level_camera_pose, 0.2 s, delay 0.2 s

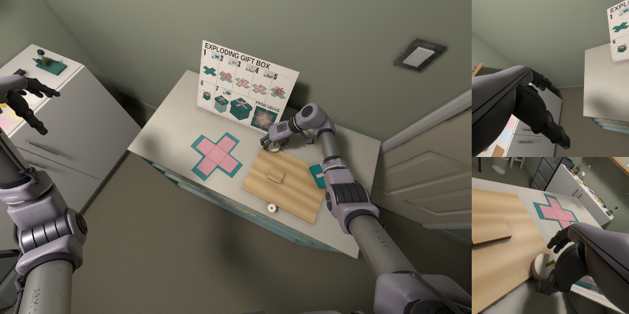R 173 763 366, 0 100 0, -100 0 -8, 69, tips 15 5 125, 24 89 126, 5 88 125, -11 40 66, -27 37 59. L -493 407 295, 0 100 0, 17 0 -98, 96, tips 15 12 123, 26 -105 124, 5 -106 125, -16 -106 122, -40 -102 103. Base. Head -10 68. Camera 804, 0 93 38, 100 0 0
R543691342500600500400500492069t500500500i500500500m500500500r500500500l500500500 L377602324500600500517500402096t500500500i500500500m500500500r500500500l500500500 B500500500 E500500

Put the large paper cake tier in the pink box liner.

R543694342500600500400500492069i500499500
